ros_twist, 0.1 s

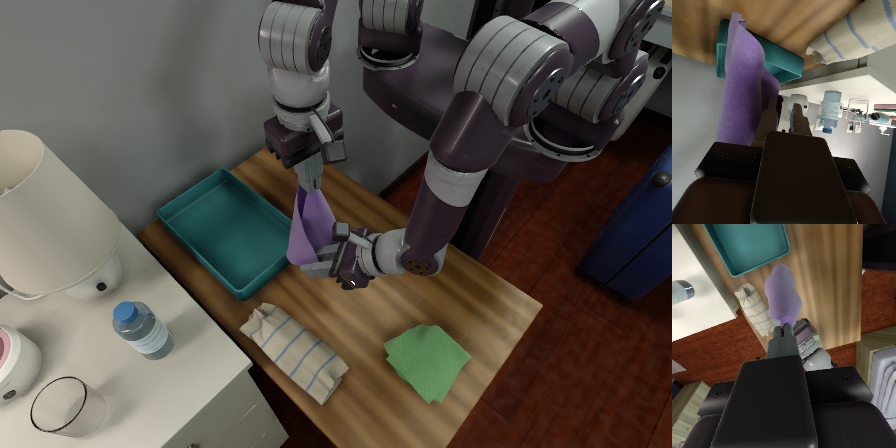R 432 -45 341, -1 -1 -100, -99 17 1, 2. L 462 -26 157, 36 -74 -57, 90 44 0, 22. Base. Camera 706 275 790, -43 -42 -80, -68 73 -2

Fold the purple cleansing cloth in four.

right_twist: {linear: {x: 0.000, y: 0.000, z: 0.000}, angular: {x: 0.00, y: 0.00, z: 0.00}}
right_gripper: {position: 0.002}
left_twist: {linear: {x: 0.000, y: 0.000, z: 0.000}, angular: {x: 0.00, y: 0.00, z: 0.00}}
left_gripper: {position: 0.022}
cmd_vel: {linear: {x: 0.000, y: 0.000}, angular: {z: 0.00}}
